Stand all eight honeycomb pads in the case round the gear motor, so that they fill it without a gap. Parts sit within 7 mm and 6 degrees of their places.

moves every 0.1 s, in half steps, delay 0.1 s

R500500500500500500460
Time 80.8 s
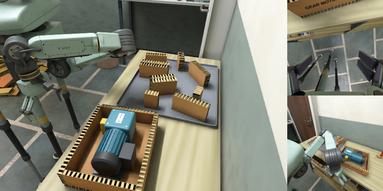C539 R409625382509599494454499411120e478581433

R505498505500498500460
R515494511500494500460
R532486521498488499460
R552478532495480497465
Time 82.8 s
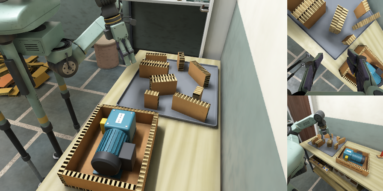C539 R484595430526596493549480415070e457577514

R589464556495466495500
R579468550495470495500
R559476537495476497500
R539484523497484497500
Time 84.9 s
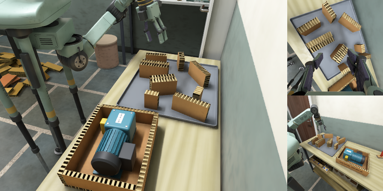C539 R513586458530595496571475434070e462575530

hold
hold
hold
R499502494500504500500
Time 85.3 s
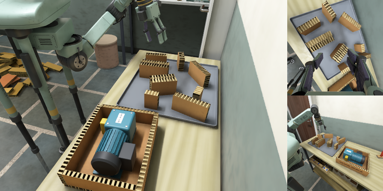C539 R513586458530595496570475434070e462575530

R497506488502508501500
R496512476505514503500
R495518466507522504495
R492524454508530506500
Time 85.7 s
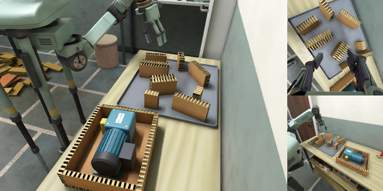C539 R512588455529596496566477428070e463575529

R490528447510534506489
R489530443507536502500
R489528443506538500490
R491528442504538501500
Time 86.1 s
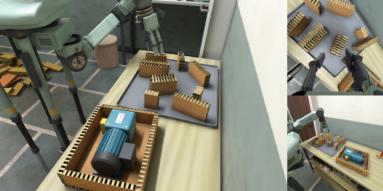C539 R510594444525597495547484413058e469576523

R491530440506538500490e536516464
R491532440507538502500e538520461
R489532443507538504495
R490530447506538507500
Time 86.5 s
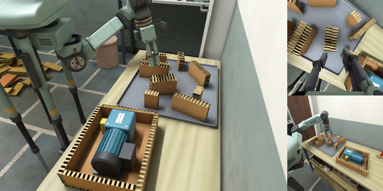C539 R508600432522597494522489403045e476579516

R491530449508536508500
R491530451509534512500
R490532453510534514500
R491534455510534516500
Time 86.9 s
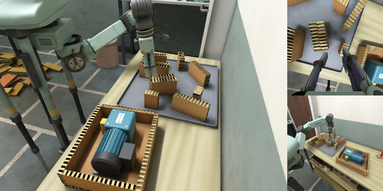C539 R506606421513599495497496400043e483582506

R491536457508534516500e521508453
R493534465505528513500e510496468
R495532474504524509500e507500480
R496526485501516506500
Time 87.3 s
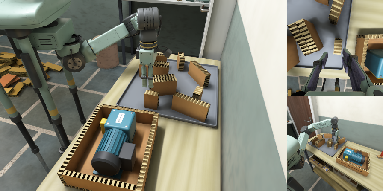C539 R505613413502600499475500403043e487583497

R498520492501510504500
R500510498
hold
hold
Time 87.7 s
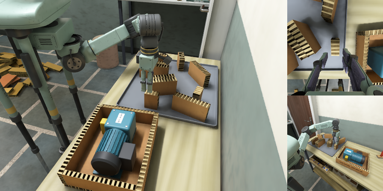C539 R504617411500600500469500405043e489585495

hold
R500506500
R502516500500498500497
R502528500
R502534501
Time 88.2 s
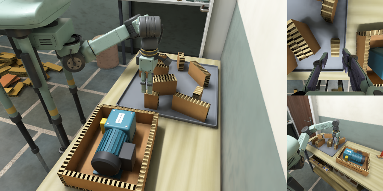C539 R505619411500600500470500405041e489585496

R502530501
R500522500
hold
R500504500
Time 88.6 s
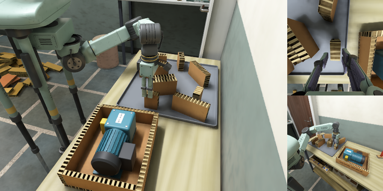C539 R505624411500600500470500405040e489588497

hold
R500500500500500500482
R500500500
hold
hold
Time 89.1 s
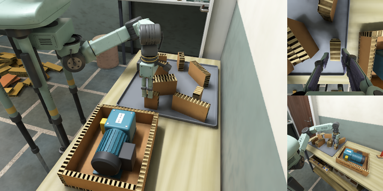C539 R505625411500600500470500405034e490588497

hold
hold
R500494500
R500484500
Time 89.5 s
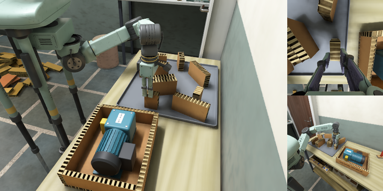C539 R505625411500600500470500405028e489588497

R500474500500506500500
R500464500498514499500
R498456499497524495500
R497450497495532489500
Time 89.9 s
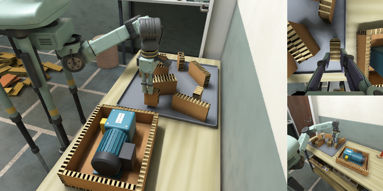C539 R505619411501600499463499407028e489586496

R495448495494534485500
R494448493494534483500
R490450492494534483500
R487452489494534483500
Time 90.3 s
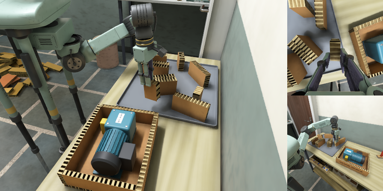C539 R504608410510599494442501418028e487583497

R482454486494534483500
R477456481496534483500e498492492
R471460476498534486500
R464464472499536490500
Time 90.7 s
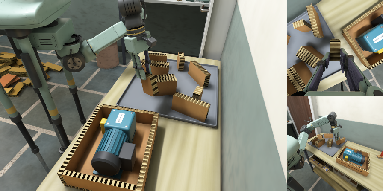C539 R500599407520597486425506434028e486581496

R458470472503538495500
R453478469505538497500
R454486466508538500500
R454492466509536504500
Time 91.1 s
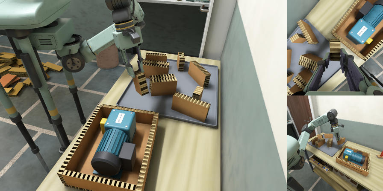C539 R491593401520597483411511457028e487578491

R453498469512536507500
R453500471515534509500
R455502470515534511500
R455502470516534513500
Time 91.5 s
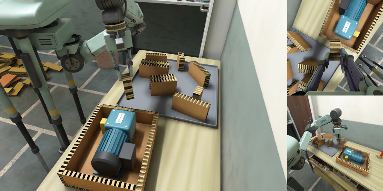C539 R481592395511599488402509482028e487576481

R458504472515534511500
R458504472515534509500
R458506472512532507500e496494452
R462508473508530506500e494494460
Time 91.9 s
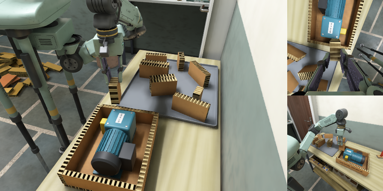C539 R472593389502600497400503507028e488576469

R470510481503522503500
R482510488500512502500
R490508494500506500500
R497504497
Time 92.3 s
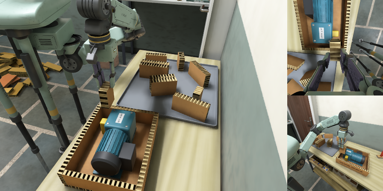C539 R467595385500600500402500520028e487575463

hold
R500500500
hold
R500504500
R500510500
R500522500
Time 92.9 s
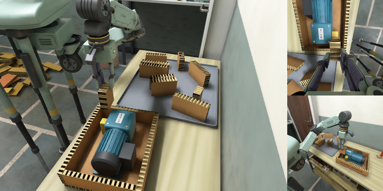C539 R467596385500600500402500521028e487576463

R500536500
R500544500
R502546500
R502550500
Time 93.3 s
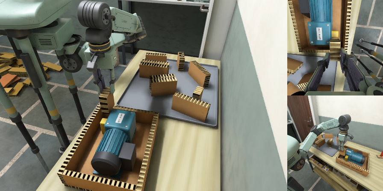C539 R467602385500600500402500521028e489579464

R502558500
R500560500
R500562500
R500552500
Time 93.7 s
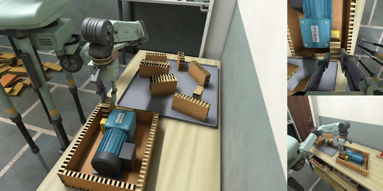C539 R467613385500600500402500521028e491584466

R500536500
R500518500
hold
hold
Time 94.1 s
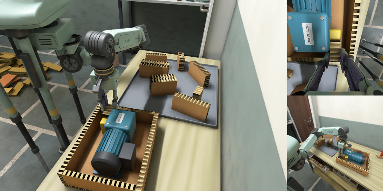C539 R467622385500600500402500521028e493588467

hold
R500500500500500500510
R500500500500500500504
hold
hold
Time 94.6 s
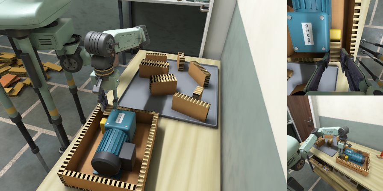C539 R467622385500600500402500521032e493588467

R500494500
R500484500
R506468507
R518454522496500499500
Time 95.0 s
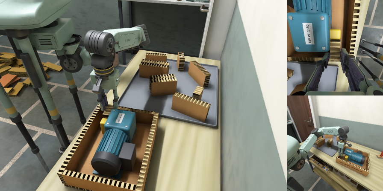C539 R467620385500600500402500521032e493587467

R536454544491498496500e494480564
R557466570488496493500e489482604
R569482584485496489503
R574492588486496485500
